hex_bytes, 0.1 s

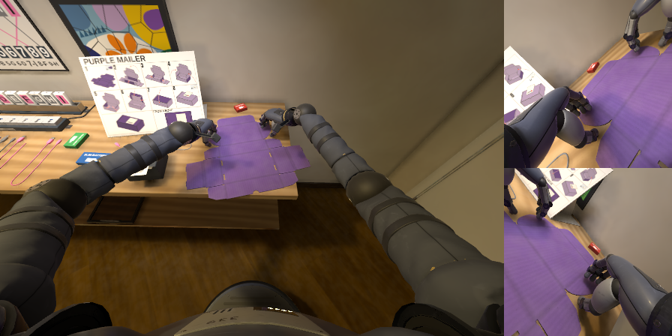R 67 541 631, -17 96 21, -59 -27 76, 39, tips 14 20 124, 21 74 125, 4 74 125, -12 75 122, -27 77 109. L -168 541 577, 6 96 27, -20 28 -94, 39, tips 14 -20 124, 21 -74 125, 4 -74 125, -12 -75 122, -27 -77 109. Base. Head 0 52. Camera 1363, 0 79 62, 100 0 0

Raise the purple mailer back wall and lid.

8387E57F580080080090A8008008008008008008008008008008008008008008008478137FB80080080095680E80580A800800800800800800800800800800800800800800800800800
